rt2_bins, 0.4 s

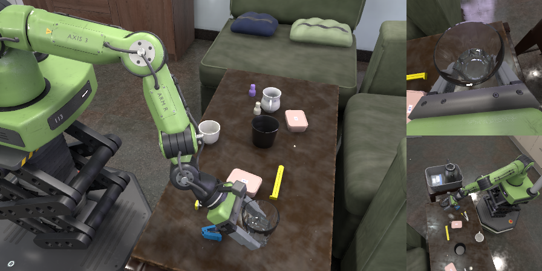R 618 -30 86, 77 0 -64, 0 -100 0, 74. Camera 644 -488 778, -24 71 -67, 95 31 -1

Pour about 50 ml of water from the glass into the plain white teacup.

0 124 131 133 128 128 128 82
